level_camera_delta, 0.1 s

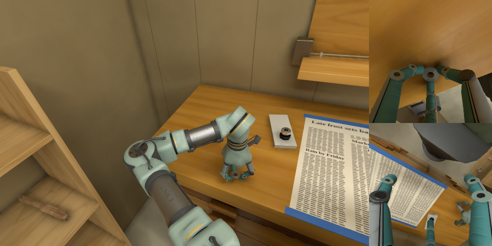R 349 349 216, 0 100 0, -87 0 48, 142, tips 0 -82 147, 71 41 147, -71 41 147. L 106 616 467, 0 100 2, 87 1 -49, 30, tips 0 23 146, 20 -11 146, -20 -11 146. Camera 631, -7 62 78, 99 12 0

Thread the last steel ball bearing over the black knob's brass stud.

R500500500 L500489501500500500484t500485493i481511490m518510490
